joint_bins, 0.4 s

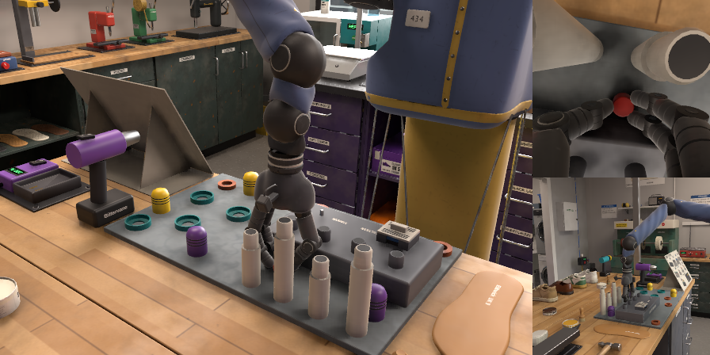R joints 107 12 -127 94 -56 14 -105, 791 -2 918, 0 -1 -100, 9 -100 1, 20, tips 0 -22 176, 15 21 178, -15 20 178. Torso joints 757. Base. Camera 1459 473 1428, -73 -56 -39, -61 79 0

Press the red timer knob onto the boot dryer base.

142 133 136 136 119 138 133 8 128 128 128 128 128 128 128 128 128 128 128 128 128
